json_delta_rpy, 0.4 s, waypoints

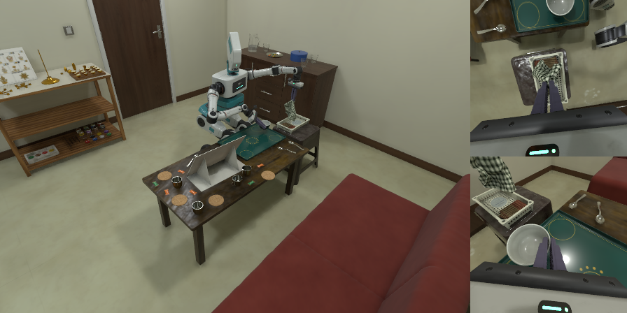R 485 -89 82, 63 41 -66, 42 -90 -16, 7. L 589 202 265, -1 -2 -100, -99 17 1, 6. Base. Camera 1454 -1897 1245, -46 66 -59, 81 59 2

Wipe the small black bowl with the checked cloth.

{"right": {"position": {"x": -0.2, "y": 0.0, "z": 0.0}, "rotation": {"roll": 0.1, "pitch": 0.0, "yaw": 0.0}, "grip": 0.00}, "left": {"position": {"x": 8.2, "y": 13.5, "z": -2.9}, "rotation": {"roll": 1.0, "pitch": -0.5, "yaw": -0.5}}, "base": {"forward": -0.2, "left": 0.0, "turn_left": 0.0}}
